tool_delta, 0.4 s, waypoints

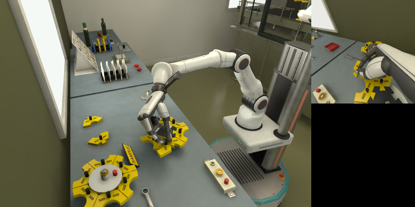R 19 557 600, 38 76 -53, -81 -1 -58, 0, tips 31 53 178, 31 83 175, 8 57 91, -14 53 83, -30 53 77. Camera 700, -1 55 84, 100 3 0

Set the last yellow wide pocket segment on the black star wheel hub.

R395473413484500520500t502519493i499487495m500500500r501500501l501500500
